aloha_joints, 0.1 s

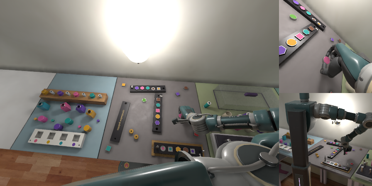R joints 53 78 -118 120 -13 -50 115, 326 -313 51, 0 0 -100, 98 -20 0, 14, tips 17 27 106, 17 67 108, 6 45 62, -10 43 56, -22 42 51. Torso joints 827. Base. Camera 119 -17 753, 52 -9 -85, -17 -99 0
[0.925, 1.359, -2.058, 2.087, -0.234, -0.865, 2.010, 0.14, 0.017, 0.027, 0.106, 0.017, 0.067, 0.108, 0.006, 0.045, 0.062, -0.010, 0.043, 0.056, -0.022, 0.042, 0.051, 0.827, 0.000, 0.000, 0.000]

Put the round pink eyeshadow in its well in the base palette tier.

[0.831, 1.311, -2.069, 2.192, -0.303, -1.042, 2.067, 0.00, 0.018, 0.033, 0.104, 0.018, 0.062, 0.106, 0.006, 0.045, 0.062, -0.010, 0.044, 0.055, -0.021, 0.042, 0.051, 0.827, 0.000, 0.000, 0.000]
